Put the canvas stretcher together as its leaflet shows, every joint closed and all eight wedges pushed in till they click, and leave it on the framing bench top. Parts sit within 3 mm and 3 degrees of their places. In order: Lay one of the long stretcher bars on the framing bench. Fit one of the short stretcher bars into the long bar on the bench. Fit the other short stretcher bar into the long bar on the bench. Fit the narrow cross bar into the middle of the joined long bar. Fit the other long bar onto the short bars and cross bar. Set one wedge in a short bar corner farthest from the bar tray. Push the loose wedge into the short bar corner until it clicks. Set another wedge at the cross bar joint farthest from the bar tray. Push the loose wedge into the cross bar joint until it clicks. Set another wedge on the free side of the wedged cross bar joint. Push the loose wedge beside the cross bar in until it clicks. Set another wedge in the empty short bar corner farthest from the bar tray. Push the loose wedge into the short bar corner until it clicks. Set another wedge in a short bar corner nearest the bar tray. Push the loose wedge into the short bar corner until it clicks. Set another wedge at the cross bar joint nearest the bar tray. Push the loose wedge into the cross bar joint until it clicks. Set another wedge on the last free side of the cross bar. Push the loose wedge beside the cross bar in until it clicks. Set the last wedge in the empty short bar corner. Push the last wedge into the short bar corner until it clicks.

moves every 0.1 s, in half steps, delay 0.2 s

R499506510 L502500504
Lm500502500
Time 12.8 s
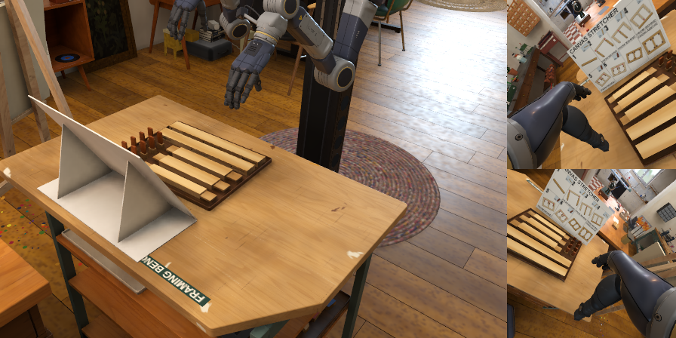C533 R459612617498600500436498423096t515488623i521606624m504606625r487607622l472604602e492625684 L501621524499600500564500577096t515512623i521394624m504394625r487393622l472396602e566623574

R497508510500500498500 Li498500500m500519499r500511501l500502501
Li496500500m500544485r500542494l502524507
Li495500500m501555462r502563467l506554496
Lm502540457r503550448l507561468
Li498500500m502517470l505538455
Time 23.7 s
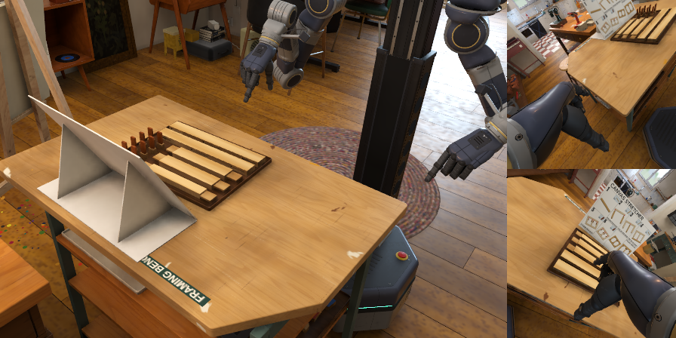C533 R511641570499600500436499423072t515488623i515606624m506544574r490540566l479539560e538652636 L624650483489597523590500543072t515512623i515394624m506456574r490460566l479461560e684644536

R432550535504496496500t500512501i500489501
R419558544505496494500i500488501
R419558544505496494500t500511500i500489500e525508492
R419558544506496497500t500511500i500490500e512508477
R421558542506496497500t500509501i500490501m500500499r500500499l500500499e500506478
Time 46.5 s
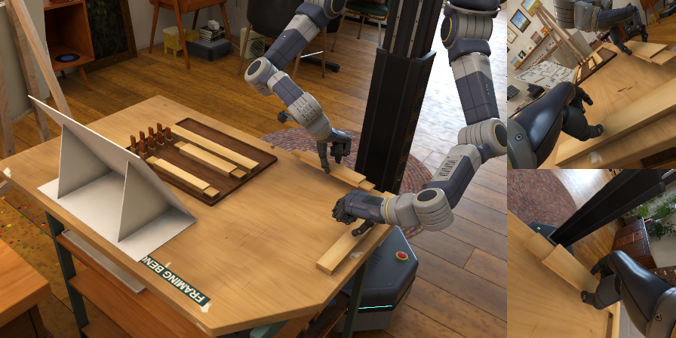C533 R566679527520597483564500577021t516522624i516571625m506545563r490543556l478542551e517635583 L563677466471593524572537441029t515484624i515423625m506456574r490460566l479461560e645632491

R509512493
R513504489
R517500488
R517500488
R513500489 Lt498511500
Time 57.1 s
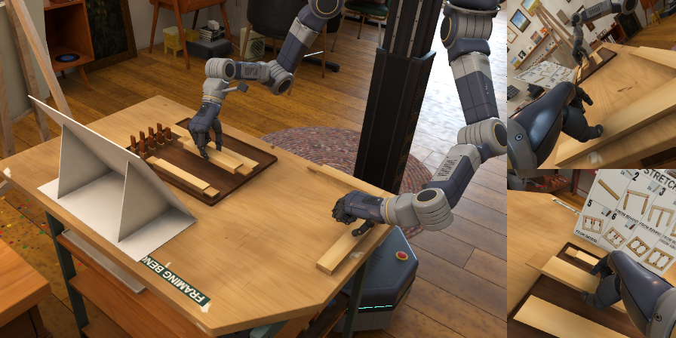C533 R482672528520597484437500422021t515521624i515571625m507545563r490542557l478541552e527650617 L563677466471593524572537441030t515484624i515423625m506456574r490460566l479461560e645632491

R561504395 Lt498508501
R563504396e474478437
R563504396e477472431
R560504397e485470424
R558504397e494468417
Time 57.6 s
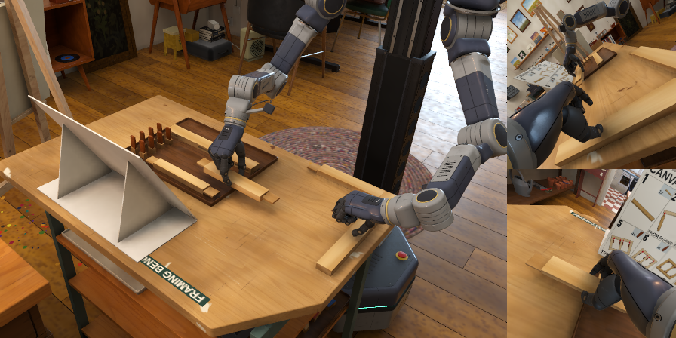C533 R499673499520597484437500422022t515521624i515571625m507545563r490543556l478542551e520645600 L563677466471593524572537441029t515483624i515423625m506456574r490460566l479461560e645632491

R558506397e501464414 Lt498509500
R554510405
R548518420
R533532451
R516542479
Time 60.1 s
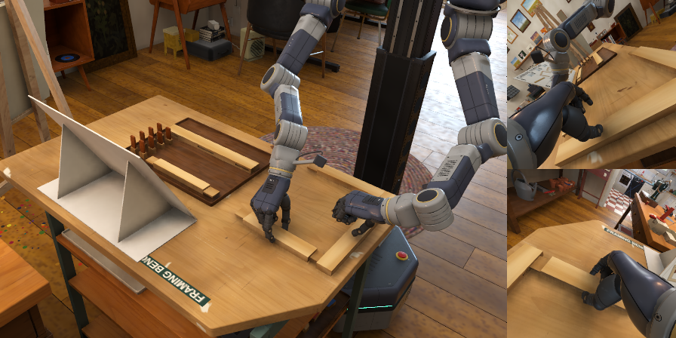C533 R523683462519597482432500427021t513521624i515571625m507545563r490543556l478542551e528633570 L563677466471593524572537441029t515484624i515423625m506456574r490460566l479461560e645632491

R513502491
R511502491t504514498i502487497
R511500491 Lt498511500
R507500493500492500500
R505500494500484500500
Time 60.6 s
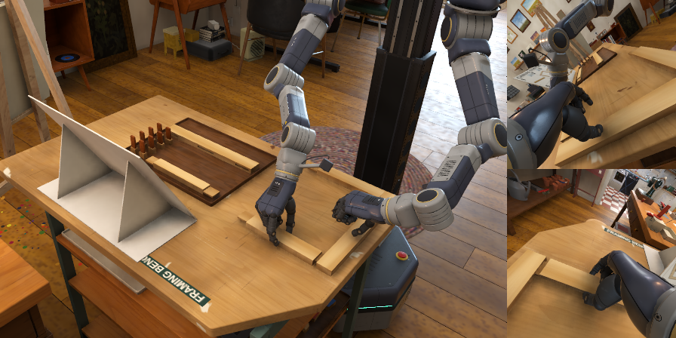C533 R526683460518597482430500429021t512521624i515571625m507545563r490543556l478542551e530632567 L563677466471593524572537441029t515484625i515423625m506456574r490460566l479461560e645632491

R500500496
R500500498498496502500
hold
hold
Rt503514497
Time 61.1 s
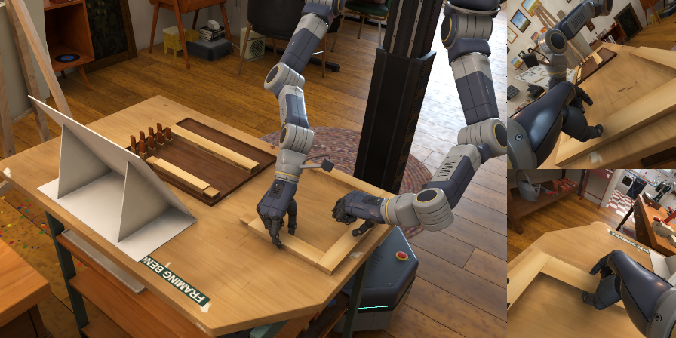C533 R526683459519597483435499424021t514521624i515571625m507545563r490543556l478542551e530631567 L563677466471593524572537441030t515484624i515423625m506456574r490460566l479461560e645632491

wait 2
R502500500500500500500t502507499i501494499
Rt499500500i500499500
Rt500498500i500501500
Rt500497500i500502500
Rt500496500i500503500
R500498502i500503500
Rt501498500i500503500m500499503r500499502l500499502 Lt498511499
Rm500500506r500499504l500499503
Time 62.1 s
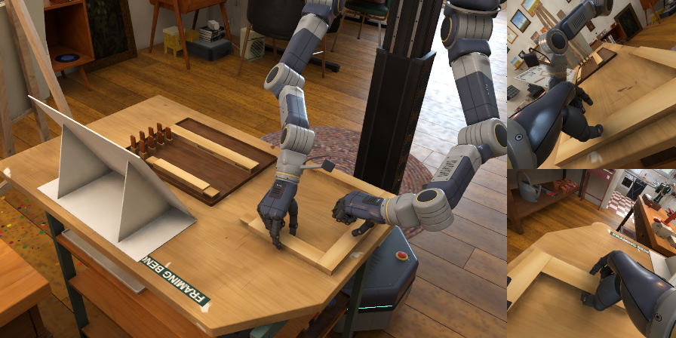C533 R527683458519597483436499424028t513517624i515575625m507545563r490543556l478542551e530631567 L563677466471593524572537441029t515484624i515423625m506456574r490460566l479461560e645632491

R498494502m500500506r501497505l501498506
R498466504i500501500m500500506r500499506l501499503e486490501
R491440509t501505500i500496500m500499506r500499506l501498505 Lt498510501
R473446527 Lt499509501
R451466547i500495500
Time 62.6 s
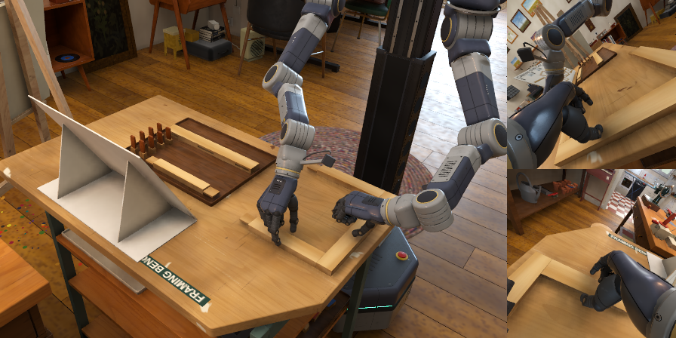C533 R526676459519597483435499424028t515517624i515576625m507544572r490540563l478540557e527630568 L563677466471593524572538441030t515484623i515423625m506456574r490460566l479461560e645632491

R436484560i500498500l500500501 Lt499508501
R427494567t501506499i501494499m500500498r500501499l500501499
R425498571500498498500t500501500i500499500m500501500r500500501l500501500
R427498571t500505499i500494499m500500499r500500499l501500499e474516558
R427498569t499500500i499500500m500500501r500500501l501500501e477512554
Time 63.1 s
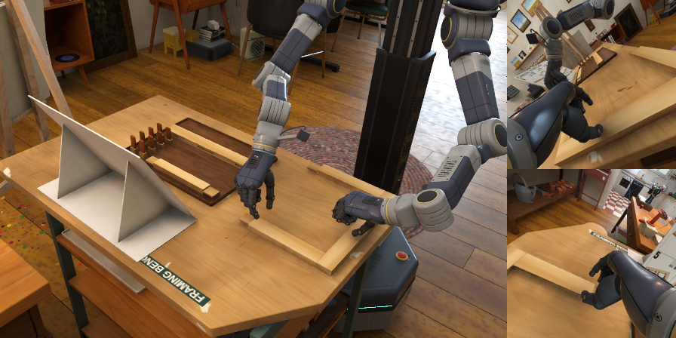C533 R508672475519597483436499423017t516524624i516569625m507543573r490540565l478539559e520637582 L563677466471593524572538441029t515483624i515423625m506456574r490460566l479461560e645632491

R427498569t500498501i500502501e481510550
R425496569t500497501l500500501
R425496571
R427496571
R427496569502498500500
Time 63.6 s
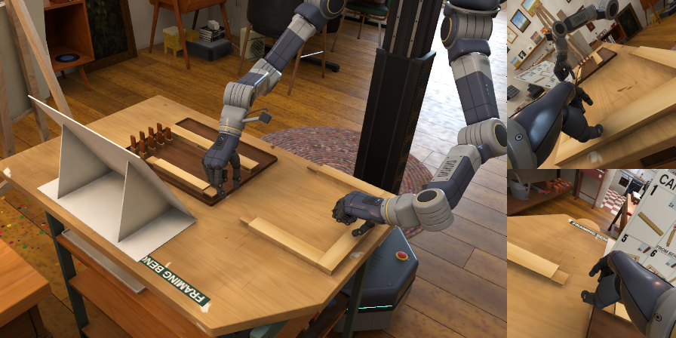C533 R488671494520596483436499423020t515522624i515571626m507543574r490540566l479539559e515640597 L563677466471593524572537441029t515484624i515423625m506456574r490460566l479461560e645632491

R427498569
R425496569
R427498569e483490532
R427500567e481488530
R438520558
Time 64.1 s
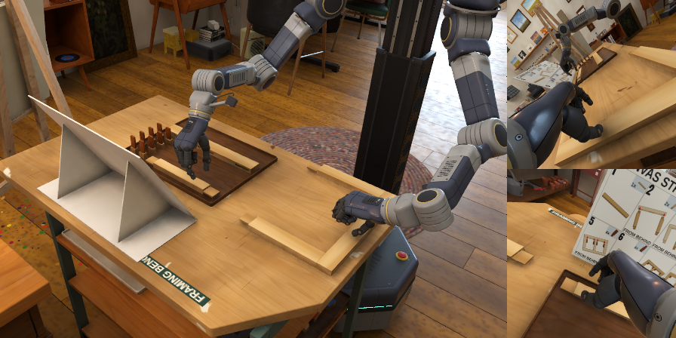C533 R467670512520597483437500423020t515522624i515571626m507543574r490540566l479539560e512640607 L563677466471593524572537441029t515484624i515423625m506456574r490460566l479461560e645632491

R453536546
R473530525
R489512511
R500502502
hold
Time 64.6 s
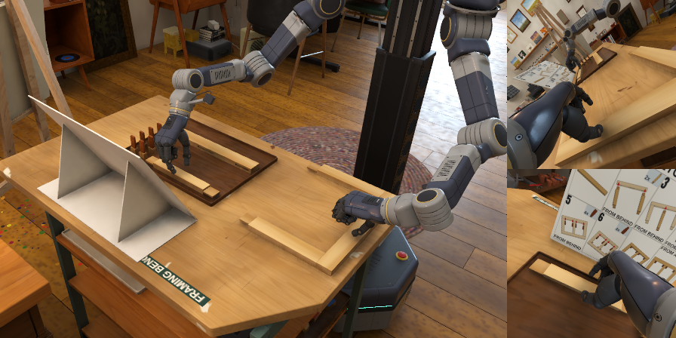C533 R456676523520597484437500423020t515522624i515571626m507543574r490540566l479539560e511639610 L563677466471593524572537441029t515484624i515423625m506456574r490460566l479461560e645632491

Lt498508501
hold
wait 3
R502498498
hold
hold
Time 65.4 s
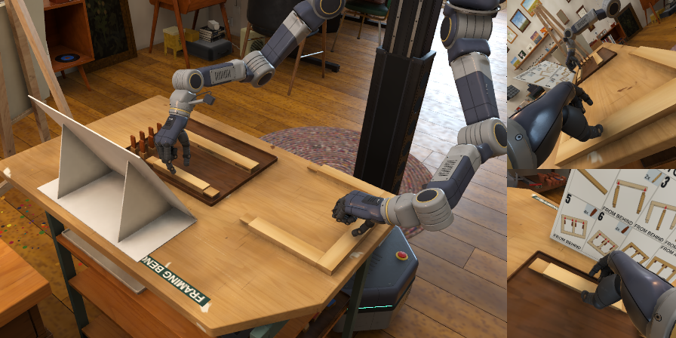C533 R456676522520597484437500423020t515522624i515571626m507543574r490540566l479539560e511639610 L563677466471593524572537441029t515484624i515423625m506456574r490460566l479461560e645632491

hold
R502514500
R502528500t500505500i500494500
R502530500t500506500
R502524500i500494500
R502514500t500501500i500497499
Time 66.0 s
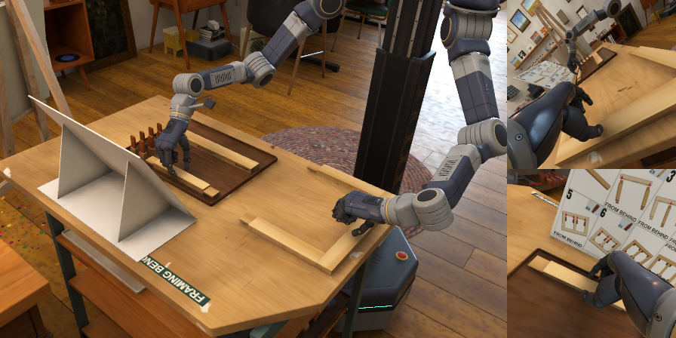C533 R457680522520597484437500423015t515525624i515568626m507543574r490540566l479539560e512640610 L563677466471593524572537441029t515484624i515423625m506456574r490460566l479461560e645632491

Rt500507499i500492498m500500499r500500499l500500499
Rt501512497i502487496m500500497r500500497l500500497
Rt501515496i502485496l501500497
Rm500500497r500500497 Lt498509500
Rt501515496i502484496m500500497r500500497l501501498
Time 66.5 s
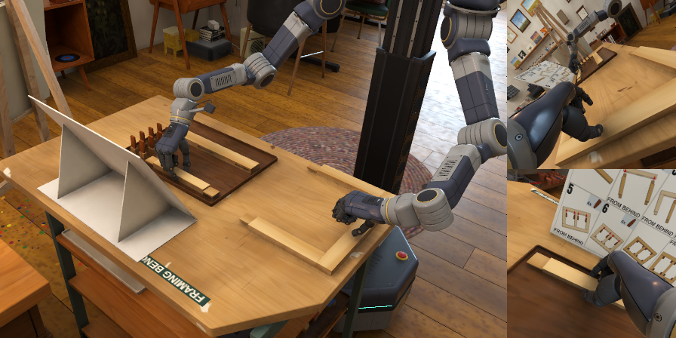C533 R457682522520597484437500423013t515526624i515566625m507543571r490540564l479539557e513641610 L563677466471593524572537441029t515484624i515423625m506456574r490460566l479461560e645632491

Rm500500497l501501498
Rm500500497r500500497l500500498
Rm500500497r500500497l500500498
hold
R502494500m500500497r500501497l500501498
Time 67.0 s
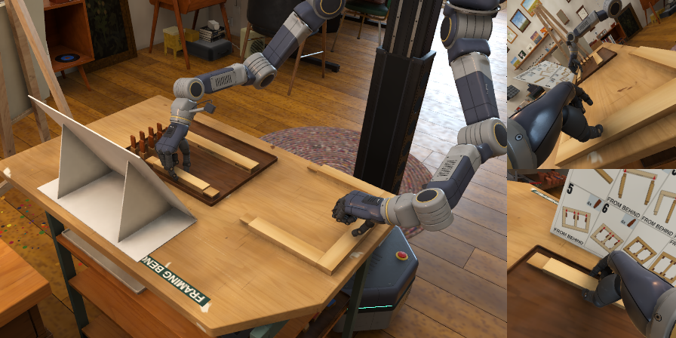C533 R457682522520597484437500423013t515526624i515566626m507544567r490540560l479540554e513641610 L563677466471593524572537441029t515484624i515423625m506456574r490460566l479461560e645632491

R504466500
R510440497
R537444490500502500500m500501498r500501499l500501499
R572468481e519516508
R601488474500504500500e535528508
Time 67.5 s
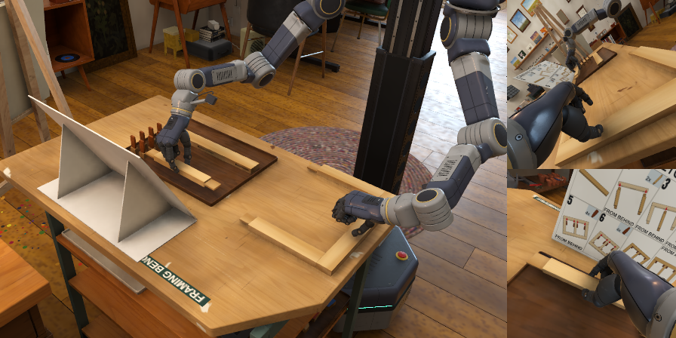C533 R460673521520597483436500423013t515526624i515566626m507544564r490541557l478541552e513641611 L563677466471593524572537441030t515484624i515423625m506456574r490460566l479461560e645632491

R614500469500506500500r499501499
R620504466
R620504468500504500500
R620506468500506500500
R620506468
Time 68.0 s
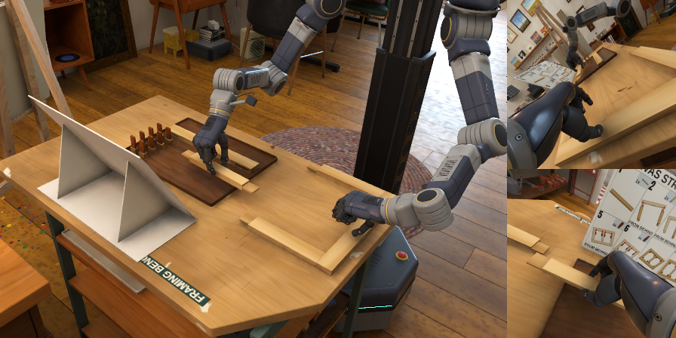C533 R490672514519597482433500426014t515526624i515566626m507545562r490542556l478542551e526649611 L563677466471593524572537441029t515484624i515423625m506456574r490460566l479461560e645632491

R620504468500504500500e529512487
R620506470500506500500
R620506470 Lt499509500
R618506469502504498500
R609510471500504498500
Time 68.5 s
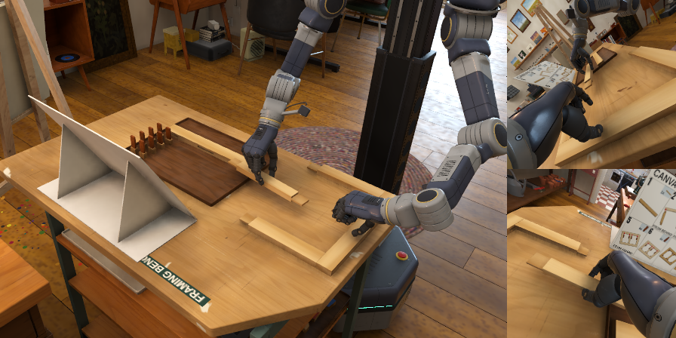C533 R523674505518597481429499429014t515526624i515566626m507545562r490542556l478542551e535653607 L563677466471593524572537441029t515484624i515423625m506456574r490460566l479461560e645632491

R597518471500504500500
R566532480
R531542487e503500494
R513536493
R505522494
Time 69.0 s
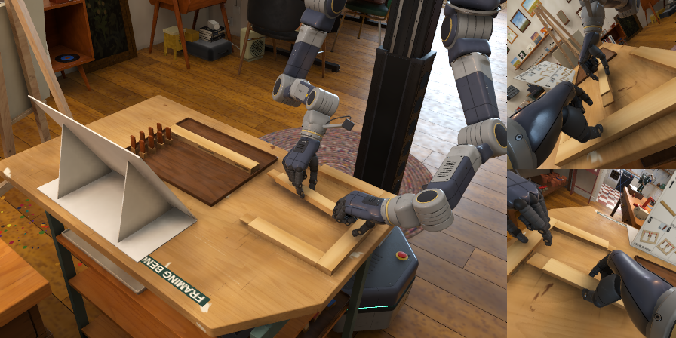C533 R544681499517597482427500431014t515526624i515566626m507545562r490542556l478542551e538653601 L563677466471593524572537441029t515483624i515423625m506456574r490460566l479461560e645632491

R511510493 Lt498509501
R515502489
R519502486
R517502486
R511502491
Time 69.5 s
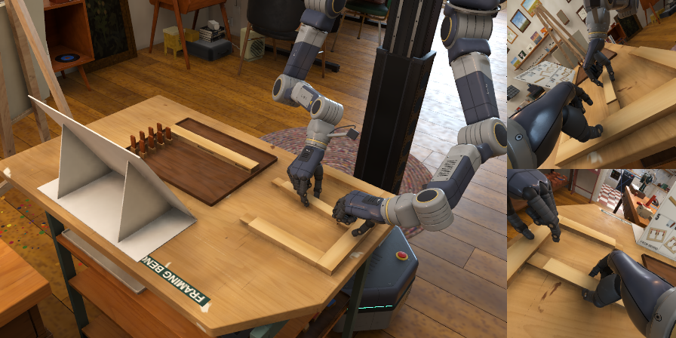C533 R547683496517597481427500431014t515526624i515566626m507545562r490542556l478542551e537653598 L563677466471593524572537441029t515484624i515423625m506456574r490460566l479461560e645632491

hold
hold
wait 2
R506502497 Lt499509500
R513502491500500500500
R517502488
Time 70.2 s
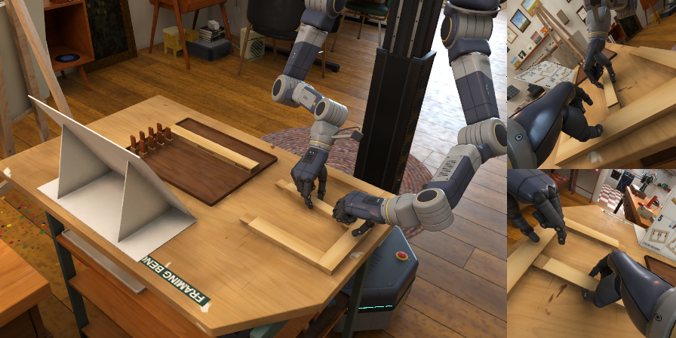C533 R549683495517597481427500431014t515526624i515566626m507545562r490542556l478542551e537652596 L564677466471593524572537441029t515483624i515423625m506456574r490460566l479461560e645632491

R517502488 Lt499509501
R514502497
R513502507
R509502509500496500500
R506502505500492500500 Lt499510500
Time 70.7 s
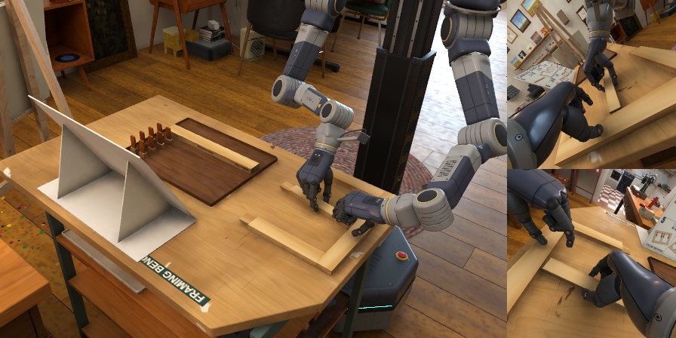C533 R553683492517597481427499431014t515526624i515566626m507545562r490542556l478542551e537651594 L563677466471593524572537441029t515483624i515423625m506456574r490460566l479461560e645632491

R500502496500488500500
R497502490500486500500
R494502483500484500500t499515496r500501500
R490502479502486500500 L502510502500500500500
R491502485500492500500
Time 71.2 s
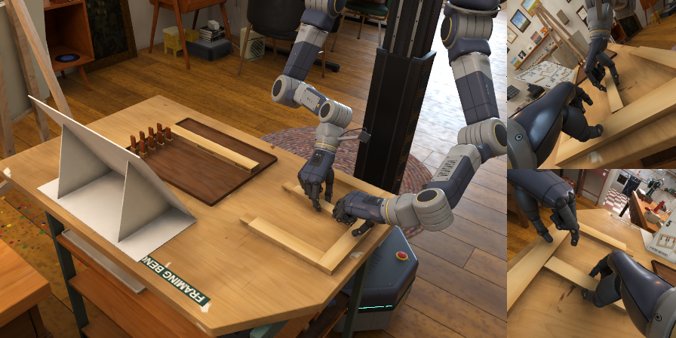C533 R553683492519597482434499425014t516526624i515566626m507545562r490542556l478542551e536651594 L563677466471593524572537441029t515484624i515423625m506456574r490460566l479461560e645632491

R499502494500496500500
hold
hold
hold
R498502500500498500500 Lt498509500
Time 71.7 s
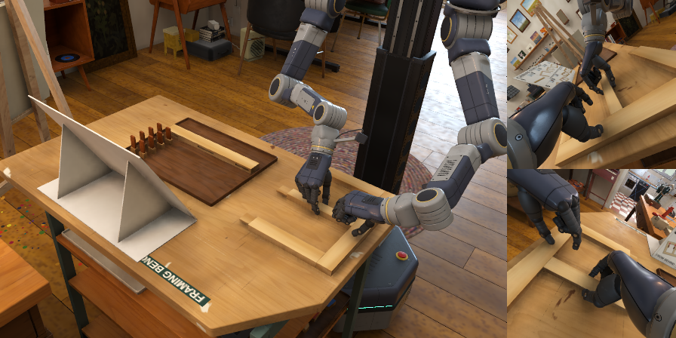C533 R552683489519597484438499422014t515526624i515565626m507545562r490543556l478542551e535650592 L563677466471593523572537441030t515484624i515423625m506456574r490460566l479461560e645632491

hold
R500502498500498500500
hold
R502502498 L502510502
hold
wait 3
